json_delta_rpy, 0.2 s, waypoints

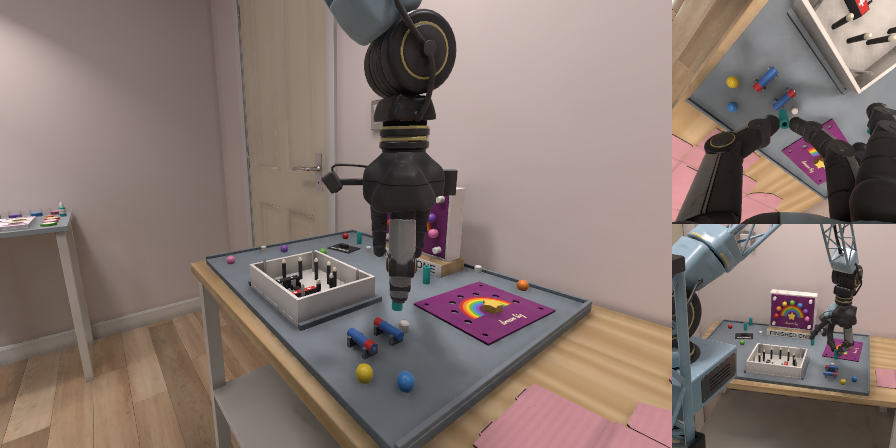R 765 -203 108, 4 5 -100, 54 84 6, 11, tips 0 -18 176, 30 111 167, 0 17 178, -30 111 167. Camera 521 -548 280, 39 90 -22, 92 -40 -1

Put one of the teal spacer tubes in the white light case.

{"arm": {"position": {"x": 2.8, "y": 60.1, "z": 16.1}, "rotation": {"roll": 0.0, "pitch": 0.2, "yaw": 0.0}, "grip": 0.00, "thumb": {"thumb_x": 0.0, "thumb_y": 3.7, "thumb_z": -1.1}, "index": {"index_x": 0.0, "index_y": 0.7, "index_z": -0.2}, "middle": {"middle_x": 0.0, "middle_y": -4.5, "middle_z": -1.6}, "ring": {"ring_x": 0.0, "ring_y": 0.7, "ring_z": -0.2}}}
